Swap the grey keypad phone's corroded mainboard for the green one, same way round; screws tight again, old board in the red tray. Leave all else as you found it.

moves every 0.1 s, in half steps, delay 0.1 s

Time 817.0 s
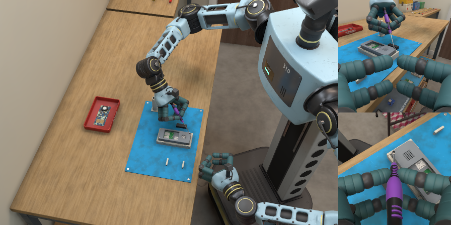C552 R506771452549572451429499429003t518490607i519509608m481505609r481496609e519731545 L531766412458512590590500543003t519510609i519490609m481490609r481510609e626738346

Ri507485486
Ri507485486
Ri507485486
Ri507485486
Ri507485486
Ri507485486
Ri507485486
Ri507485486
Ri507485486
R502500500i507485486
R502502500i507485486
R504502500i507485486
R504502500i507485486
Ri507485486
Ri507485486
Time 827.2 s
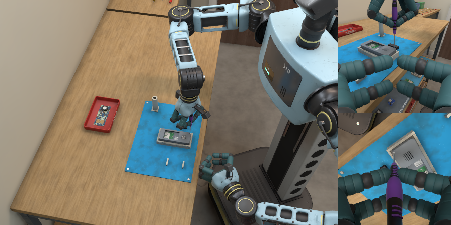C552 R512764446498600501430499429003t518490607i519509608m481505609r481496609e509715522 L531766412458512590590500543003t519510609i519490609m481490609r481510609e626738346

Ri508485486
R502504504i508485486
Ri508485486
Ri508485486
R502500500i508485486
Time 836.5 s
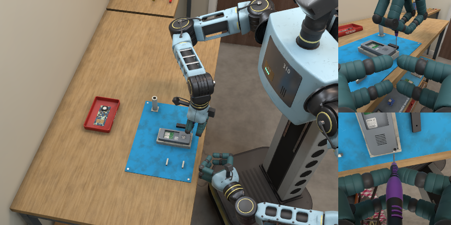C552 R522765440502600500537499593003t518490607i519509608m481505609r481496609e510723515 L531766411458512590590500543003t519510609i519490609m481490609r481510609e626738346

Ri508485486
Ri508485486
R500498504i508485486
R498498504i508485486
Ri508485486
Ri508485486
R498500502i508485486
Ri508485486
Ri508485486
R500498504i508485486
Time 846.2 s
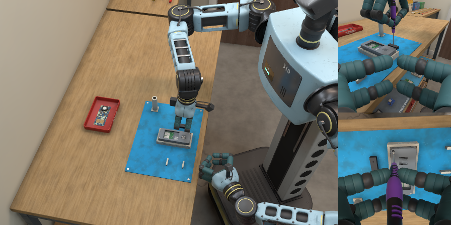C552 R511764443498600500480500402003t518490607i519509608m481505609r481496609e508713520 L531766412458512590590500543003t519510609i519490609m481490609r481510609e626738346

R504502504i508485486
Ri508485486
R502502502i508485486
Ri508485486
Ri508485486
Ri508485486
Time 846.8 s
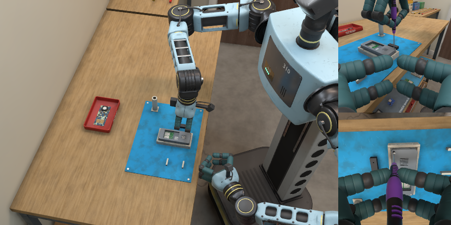C552 R511765443498600500480500402003t518490607i519509608m481505609r481496609e508714520 L531766412458512590590500543003t519510609i519490609m481490609r481510609e626738346

Ri508485486
Ri508485486
Ri508485486
Ri508485486
Ri508485486
R502500502i508485486
Ri508485486
Ri508485486
Ri508485486
Ri508485486
Ri508485486
Ri508485486
Ri508485486
Ri508485486
Ri508485486
Ri508485486
Ri508485486
Ri508485486
Ri508485486
Ri508485486
Ri508485486
Ri508485486
Ri508485486
Ri508485486
Ri508485486
Ri508485486
R500500500i508485486
Ri508485486
Ri508485486
Ri508485486
Ri508485486
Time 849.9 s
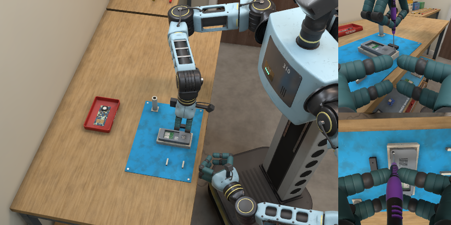C552 R511765443498600500480500402003t518490607i519509608m481505609r481496609e508714520 L531766412458512590590500543003t519510609i519490609m481490609r481510609e626738346

Ri508485486
Ri508485486
Ri508485486
Ri508485486
Ri508485486
Ri508485486
Ri508485486
Ri508485486
Ri508485486
R500502502i508485486
Ri508485486
Ri508485486
Ri508485486
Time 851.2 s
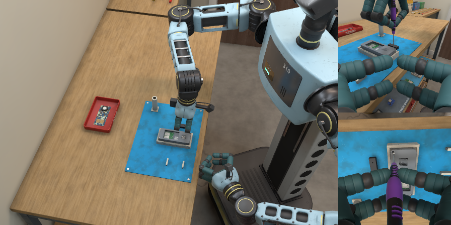C552 R511765443498600500480500402003t518490607i519509608m481505609r481496609e508714520 L531766412458512590590500543003t519510609i519490609m481490609r481510609e626738346

Ri508485486
Ri508485486
Ri508485486
Ri508485486
Ri508485486
Ri508485486
R500500502i508485486
Ri508485486
Ri508485486
Ri508485486
Ri508485486
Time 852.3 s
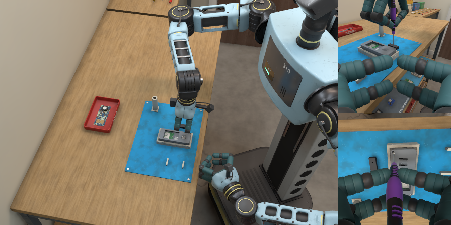C552 R511765443498600500480500402003t518490607i519509608m481505609r481496609e508714520 L531766412458512590590500543003t519510609i519490609m481490609r481510609e626738346

Ri508485486
Ri508485486
Ri508485486
Ri508485486
Ri508485486
Ri508485486
R500500502i508485486
Ri508485486
Ri508485486
Ri508485486
R500500502i508485486
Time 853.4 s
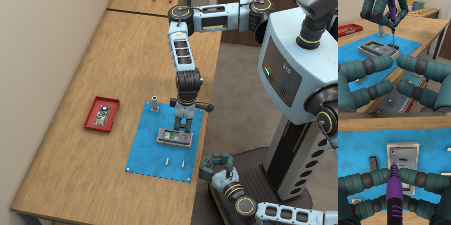C552 R511765443498600500480500402003t518490607i519509608m481505609r481496609e508714520 L531766412458512590590500543003t519510609i519490609m481490609r481510609e626738346

Ri508485486
Ri508485486
Ri508485486
Ri508485486
Ri508485486
Ri508485486
R500498502i508485486
Ri508485486
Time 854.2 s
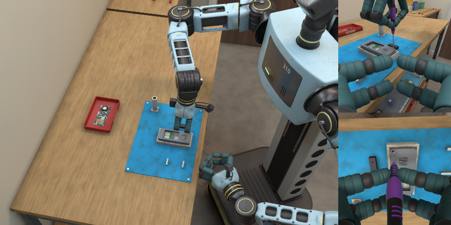C552 R510765443498600500480500402003t518490607i519509608m481505609r481496609e508714520 L531766412458512590590500543003t519510609i519490609m481490609r481510609e626738346

R502496502i508485486
R504494504i508485486
R509494505i508485486
R510496505i508485486
R509500505i508485486
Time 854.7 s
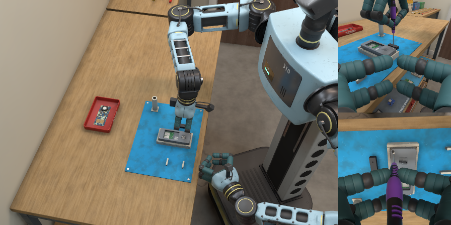C552 R511764443498600500480500402003t518490607i519509608m481505609r481496609e508713520 L531766412458512590590500543003t519510609i519490609m481490609r481510609e626738346

R506502503i508485486
Ri508485486
R502502502i508485486
Ri508485486
Ri508485486
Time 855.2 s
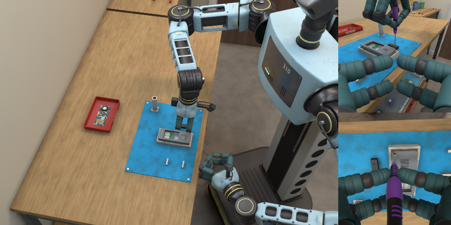C552 R512764444498600500480500402003t518490607i519509608m481505609r481496609e508714520 L531766412458512590590500543003t519510609i519490609m481490609r481510609e626738346

Ri508485486
Ri508485486
Ri508485486
Ri508485486
R500498504i508485486
R500496504i508485486
R496494504i508485486
R492494503i508485486
R490496501i508485486
R490500499i508485486
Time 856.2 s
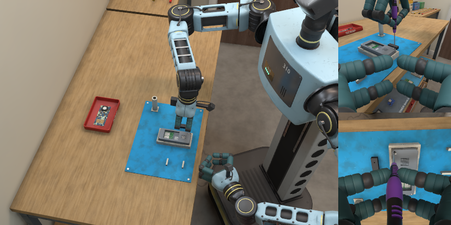C552 R511764444498600500480500402003t518490607i519509608m481505609r481496609e508713520 L531766412458512590590500543003t519510609i519490609m481490609r481510609e626738346

R492502499i508485486
R496504500i508485486
Ri508485486
Ri508485486
Ri508485486
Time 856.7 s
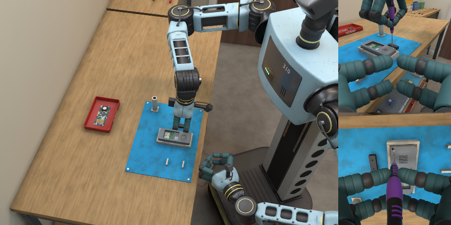C552 R509764443498600500480500402003t518490607i519509608m481505609r481496609e508714520 L531766412458512590590500543003t519510609i519490609m481490609r481510609e626738346

Ri508485486
Ri508485486
Ri508485486
Ri508485486
R502500502i508485486
R502502502i508485486
R502504502i508485486
Ri508485486
R502502502i508485486
R502502502i508485486
Ri508485486
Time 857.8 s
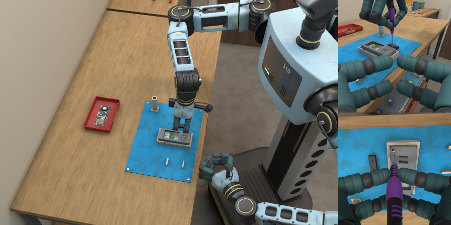C552 R510765443498600500480500402003t518490607i519509608m481505609r481496609e508714520 L531766412458512590590500543003t519510609i519490609m481490609r481510609e626738346

Ri508485486
Ri508485486
Ri508485486
Ri508485486
Ri508485486
Ri508485486
Ri508485486
Ri508485486
Ri508485486
R502498502i508485486
R504498502i508485486
Ri508485486
R504500502i508485486
Ri508485486
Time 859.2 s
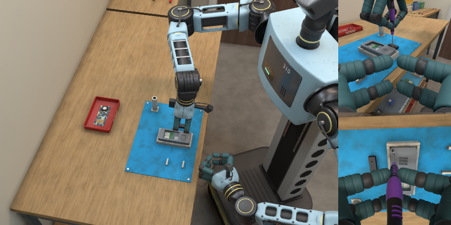C552 R510765443498600500480500402003t518490607i519509608m481505609r481496609e508714520 L531766412458512590590500543003t519510609i519490609m481490609r481510609e626738346

Ri508485486
Ri508485486
Ri508485486
Ri508485486
Ri508485486
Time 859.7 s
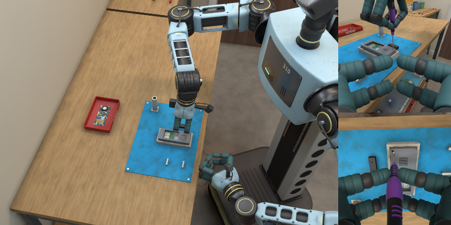C552 R510765443498600500480500402003t518490607i519509608m481505609r481496609e508714520 L531766412458512590590500543003t519510609i519490609m481490609r481510609e626738346

Ri508485486
Ri508485486
Ri508485486
Ri508485486
Ri508485486
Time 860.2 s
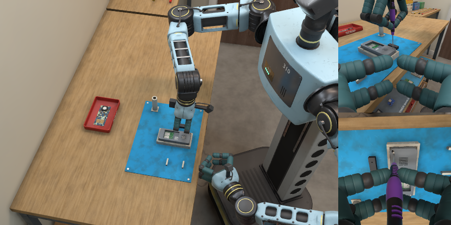C552 R510765443498600500480500402003t518490607i519509608m481505609r481496609e508714520 L531766412458512590590500543003t519510609i519490609m481490609r481510609e626738346

R502498502i508485486
Ri508485486
Ri508485486
Ri508485486
R502500502i508485486
R504500502i508485486
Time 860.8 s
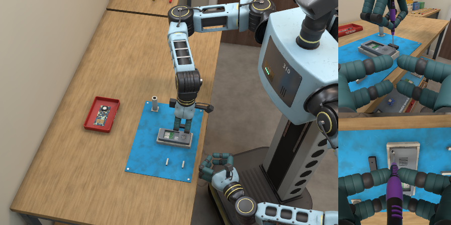C552 R510765443498600500480500402003t518490607i519509608m481505609r481496609e508714520 L531766412458512590590500543003t519510609i519490609m481490609r481510609e626738346

Ri508485486
Ri508485486
Ri508485486
Ri508485486
Ri508485486
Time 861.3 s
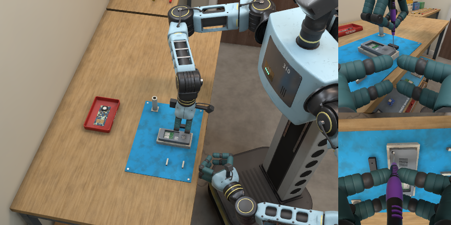C552 R511766443498600500480500402003t518490607i519509608m481505609r481496609e508714520 L531766412458512590590500543003t519510609i519490609m481490609r481510609e626738346

Ri508485486
Ri508485486
Ri508485486
Ri508485486
Ri508485486
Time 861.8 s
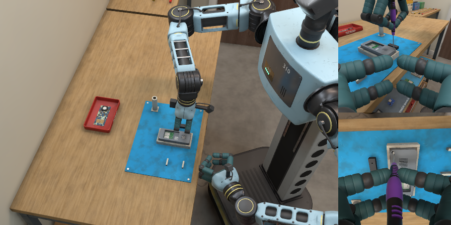C552 R511766443498600500480500402003t518490607i519509608m481505609r481496609e508714520 L531766412458512590590500543003t519510609i519490609m481490609r481510609e626738346

Ri508485486
Ri508485486
Ri508485486
Ri508485486
Ri508485486
Ri508485486
Ri508485486
Ri508485486
Ri508485486
Ri508485486
Ri508485486
Ri508485486
Ri508485486
Ri508485486
R502498504i508485486
Ri508485486
Ri508485486
R502498502i508485486
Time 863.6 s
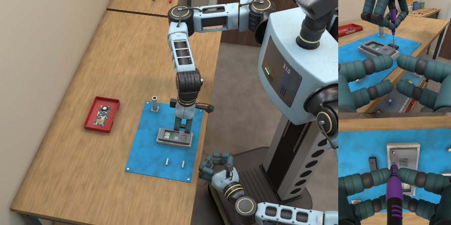C552 R511765443498600500480500402003t518490607i519509608m481505609r481496609e508714520 L531766412458512590590500543003t519510609i519490609m481490609r481510609e626738346

Ri508485486
Ri508485486
Ri508485486
Ri508485486
Ri508485486
Ri508485486
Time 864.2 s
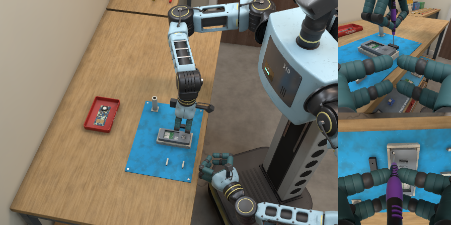C552 R511765443498600500480500402003t518490607i519509608m481505609r481496609e508714520 L531766412458512590590500543003t519510609i519490609m481490609r481510609e626738346

Ri508485486
R502500502i508485486
Ri508485486
Ri508485486
Ri508485486
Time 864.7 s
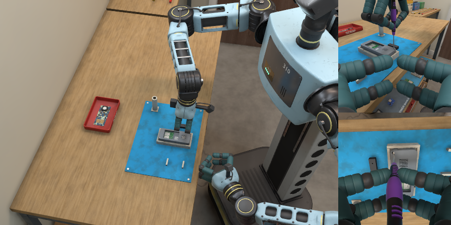C552 R511765443498600500480500402003t518490607i519509608m481505609r481496609e508714520 L531766412458512590590500543003t519510609i519490609m481490609r481510609e626738346

Ri508485486
Ri508485486
Ri508485486
Ri508485486
Ri508485486
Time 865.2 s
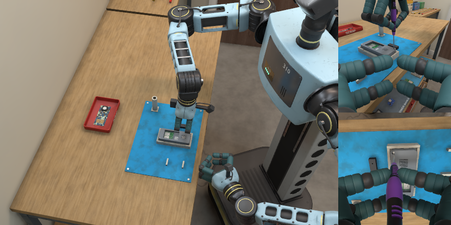C552 R511765443498600500480500402003t518490607i519509608m481505609r481496609e508714520 L531766412458512590590500543003t519510609i519490609m481490609r481510609e626738346

Ri508485486
Ri508485486
Ri508485486 L504498498
R500496502i508485486 L505498491e506504503
R500494502i508485486 L509498487e510502503
R500492502i508485486 L509500485e510506505
R500490502i508485486 L509500485e510504505
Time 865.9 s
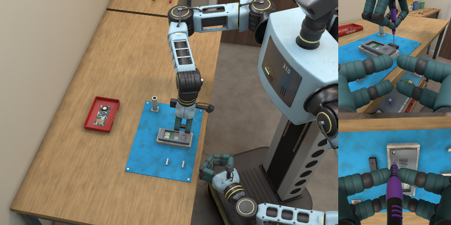C552 R511765443498600500480500402003t518490607i519509608m481505609r481496609e508714520 L532766410458512590590500543003t519510609i519490609m481490609r481510609e627738346

R502490504498504500500i508485486 L509500485e510506505
R503492506498520500500i508485486 L509498487e510504505
R505496508500542500500i508485486 L511500487e510506505
R507496511500572500500i508485486 L509498487e510506505
R509498515500598500500i508485486 L509500485e510506505
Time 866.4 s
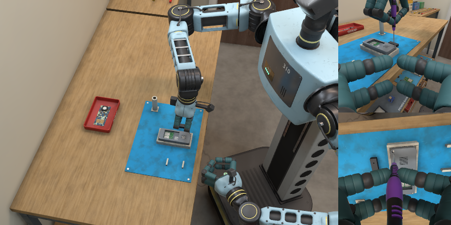C552 R511764444498600500467499406003t518490607i519509608m481505609r481496609e508714520 L533766407458512590590500543003t519510609i519490609m481490609r481510609e630738347

R514498517500620500500i508485486 L509498485e509506507
R520498516500634500500i508485486 L509498487e509506507
R523500514500642500500i508485486
R525500510500646500500i508485486
R525500506502646500500i508485486
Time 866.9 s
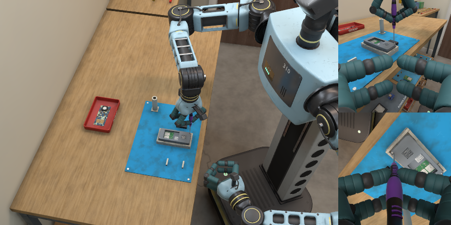C552 R514764446498600501407499463003t518490607i519509608m481505609r481496609e509715522 L535766404458512590590500543003t519510609i519490609m481490609r481510609e632739348

R524498502502646500500i508485486
R526498498500646500500i508485486
R525500492500646500500i508485486
R523500488500646500500i508485486
R519500484500648500500i508485486
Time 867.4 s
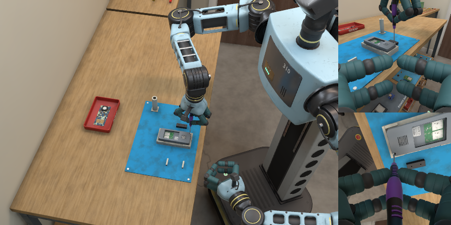C552 R519764446501600502420499559003t518490607i519509608m481505609r481496609e509718520 L535766404458512590590500543003t519510609i519490609m481490609r481510609e632739348

R515500483500648500500i508485486
R510500481500646500500i508485486
R506500479500642500500i508485486
R502500480500636500500i508485486
R498500482500624500500i508485486
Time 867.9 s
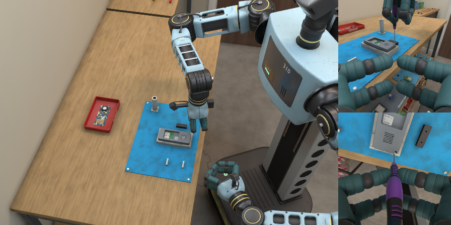C552 R521764442503600500508499600003t518490607i519509608m481505609r481496609e510721516 L535766404458512590590500543003t519510609i519490609m481490609r481510609e632739348

R497500486500610500500i508485486e499494488
R495500490500586502500i508485486e497490494
R495500494500560502500i508485486e498490496
R498498498500534500500i508485486
Ri508485486
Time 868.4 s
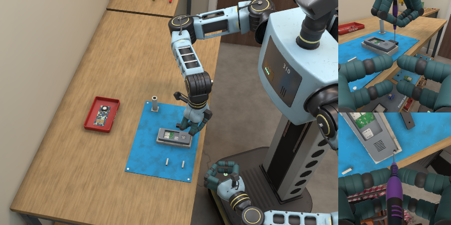C552 R520764439502600499567499575003t518490607i519509608m481505609r481496609e509720515 L535766404458512590590500543003t519510609i519490609m481490609r481510609e632739348

Ri508485486
Ri508485486
Ri508485486
Ri508485486
Ri508485486
Ri508485486
Ri508485486
R500500504i508485486
Ri508485486
Ri508485486
R500502504i508485486
Ri508485486
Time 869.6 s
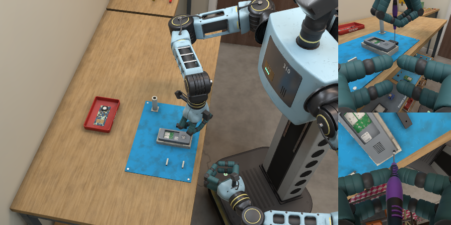C552 R520764439502600499570499572003t518490607i519509608m481505609r481496609e509720515 L535766404458512590590500543003t519510609i519490609m481490609r481510609e632739348

Ri508485486
Ri508485486
Ri508485486
R502500502i508485486
Ri508485486
Ri508485486
Ri508485486
Ri508485486
R502500502500500502500i508485486
R502500502502500504500i508485486
R504500500507500505500i508485486
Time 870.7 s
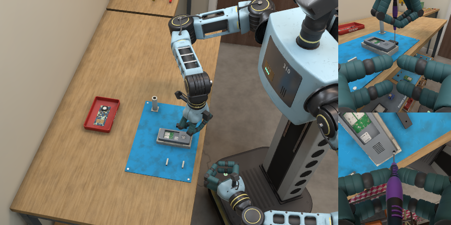C552 R520764439502600499570499572003t518490607i519509608m481505609r481496609e509720515 L535766404458512590590500543003t519510609i519490609m481490609r481510609e632739348

R504500500509500507500i508485486
R506502497509500509500i508485486
R504502498507500507500i508485486
R504502500505500506500i508485486
R502502502504500504500i508485486e499490490
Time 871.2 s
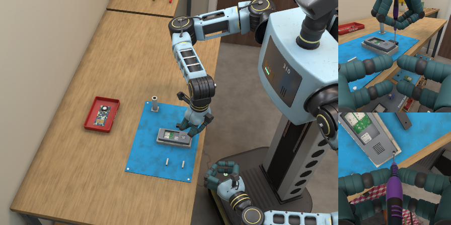C552 R521765438497600504570499572003t518490607i519509608m481505609r481496609e509719511 L535766404458512590590500543003t519510609i519490609m481490609r481510609e632739348

R502502502502500504500i509485486e497484494
Ri509485486e497482494
R504500502502500502500i509485486
R502500502i509485486e498484496
Ri509485486e499492494
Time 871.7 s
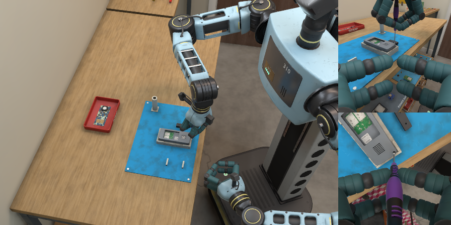C552 R521765438495600506570499572003t518490607i519509608m481505609r481496609e509716510 L535766404458512590590500543003t519510609i519490609m481490609r481510609e632739348

Ri509485486
Ri509485486
Ri509485486
Ri509485486
R502500502i509485486
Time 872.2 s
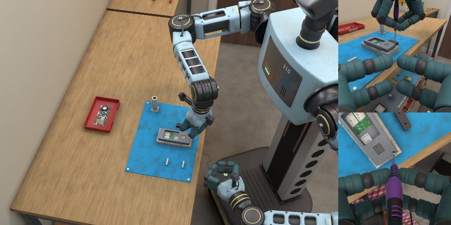C552 R521765438495600507570499572003t518490607i519509608m481505609r481496609e509716510 L535766404458512590590500543003t519510609i519490609m481490609r481510609e632739348

Ri509485486
Ri509485486
Ri509485486
Ri509485486
Ri509485486
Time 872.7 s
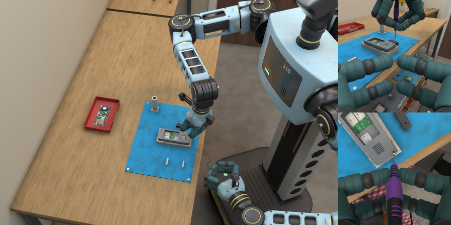C552 R521765438495600507570499572003t518490607i519509608m481505609r481496609e509716509 L535766404458512590590500543003t519510609i519490609m481490609r481510609e632739348

R502500502500500502500i509485486
R502502502502500504500i509485486
R504502500507500507500i509485486
R506504497509500509500i509485486e502484474
R506504495511500509500i509485486
R506504495511500511500i509485486e501470472
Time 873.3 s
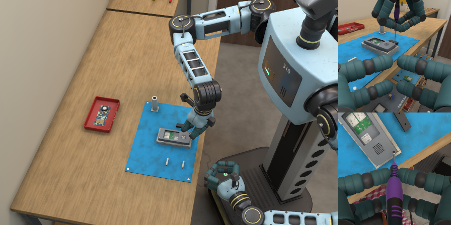C552 R522766437491599511570499572003t518490607i519509608m481505609r481496609e509714506 L535766404458512590590500543003t519510609i519490609m481490609r481510609e632739348

R506504497509500509500i509485486
R504504500507500507500i509485486
R504502500505500506500i509485486
R502502502i509485486
Ri509485486
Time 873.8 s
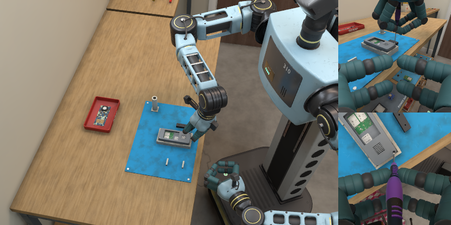C552 R522766437485598516570499572003t518490607i519509608m481505609r481496609e510711502 L535766404458512590590500543003t519510609i519490609m481490609r481510609e632739348

Ri509485486
Ri509485486
Ri509485486
Ri509485486
Ri509485486
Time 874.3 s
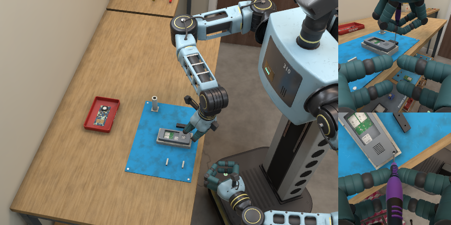C552 R522766437485597516570499572003t518490607i519509608m481505609r481496609e510711502 L535766404458512590590500543003t519510609i519490609m481490609r481510609e632739348

Ri509485486
Ri509485486
Ri509485486
Ri509485486
R502502502502500502500i509485486
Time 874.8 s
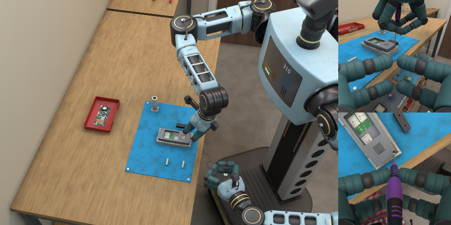C552 R522766437485597516570499572003t518490607i519509608m481505609r481496609e510711502 L535766404458512590590500543003t519510609i519490609m481490609r481510609e632739348

R502502500504500504500i509485486e503486486
R504504498507500505500i509485486e506476473
R506504497509500507500i509485486
R506504497509500509500i509485486e507474469
R506504497509500509500i509485486
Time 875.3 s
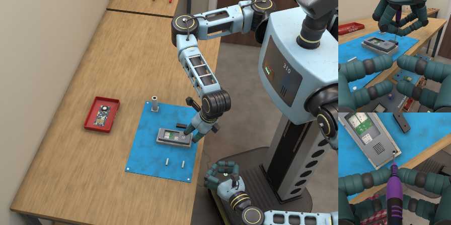C552 R523767436481596521570498571003t518490607i519509608m481505609r481496609e511707498 L535766404458512590590500543003t519510609i519490609m481490609r481510609e631739349

R504504500507500507500i509485486e509474471
R504502500507500505500i509485486
Ri509485486
Ri509485486
Ri509485486
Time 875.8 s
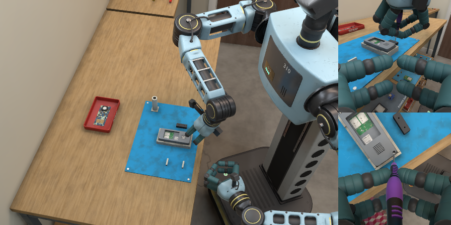C552 R523767436477594525570498571003t518490607i519509608m481505609r481496609e512703494 L535766404458512590590500543003t519510609i519490609m481490609r481510609e631739349

Ri509485486
Ri509485486
Ri509485486
Ri509485486
Ri509485486
Ri509485486
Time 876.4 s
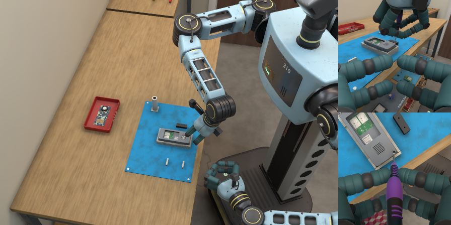C552 R523767436477594525570498571003t518490607i519509608m481505609r481496609e512703494 L535766404458512590590500543003t519510609i519490609m481490609r481510609e631739349

R502502502502500502500i509485486
R502502502504500504500i509485486
R504504500505500506500i509485486
R504502500505500508500i509485486
R504502500505500506500i509485486
Ri509485486
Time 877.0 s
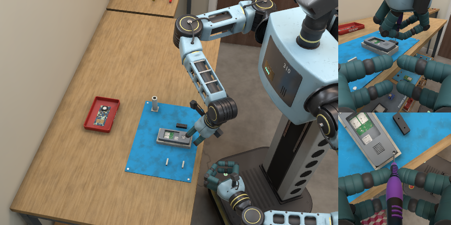C552 R523768435475593528570498571003t518490607i519509608m481505609r481496609e513703491 L535766404458512590590500543003t519510609i519490609m481490609r481510609e631739349

R502500502502500502500i509485486
Ri509485486
Ri509485486
Ri509485486
Ri509485486
Ri509485486
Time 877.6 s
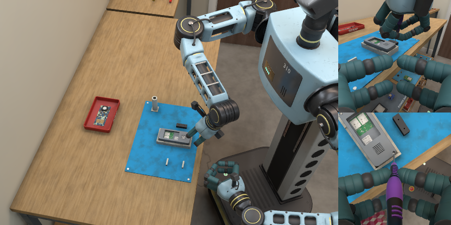C552 R523768435473592529570498571003t518490607i519509608m481505609r481496609e513703491 L535766404458512590590500543003t519510609i519490609m481490609r481510609e631739349

Ri509485486
Ri509485486
Ri509485486
R500496502498500498500i509485486
R500494504493500495500i509485486
R498490504489500491500i509485486
R497488508482500483500i509485486
R493486513476500478500i509485486
R489486515471500472500i509485486
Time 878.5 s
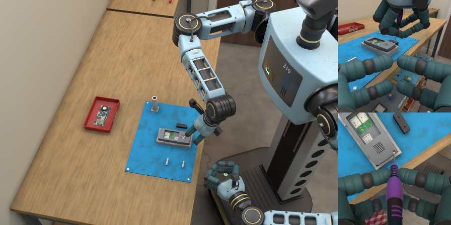C552 R523766436481596521570498571003t518490607i519509608m481505609r481496609e511704497 L535766404458512590590500543003t519510609i519490609m481490609r481510609e631739349

R487488515469500471500i509485486
R489490515469500473500i509485486
R489492513472500474500i509485486
R493496511478500480500i509485486
R495498509487500487500i509485486
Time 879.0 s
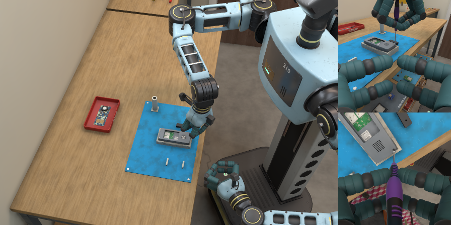C552 R521765438499600502570499572003t518490607i519509608m481505609r481496609e508707512 L535766404458512590590500543003t519510609i519490609m481490609r481510609e632739349

R499500506493500493500i509485486
Ri509485486
Ri509485486
Ri509485486
Ri509485486
Ri509485486
Ri509485486
Ri509485486
Ri509485486
R500500502i509485486
R500502502i509485486
Ri509485486
